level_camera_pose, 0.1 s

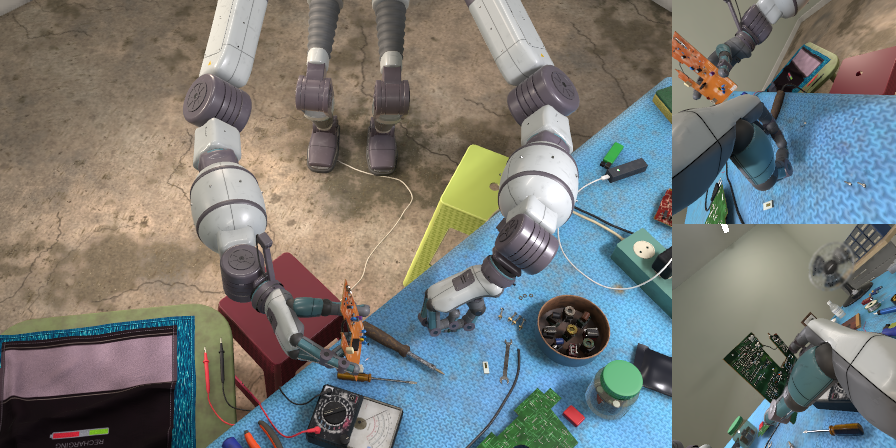R 34 1232 607, 98 5 -18, -16 -20 -97, 69, tips 21 -5 154, 21 119 155, 8 49 133. L 217 1379 693, 1 96 -29, 99 4 16, 0, tips 24 -45 133, 28 -66 136, 9 -55 84. Camera 1397, 0 83 56, 100 0 0
R508808402598505482484480403069t500500500i500500500m500500500 L554845423501596471599504516000t500500500i500500500m500500500

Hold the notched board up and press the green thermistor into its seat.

R508808402598505482484480403054t501533502i502466502m500500499 L555845424502598480596503528000t500498499i500503498
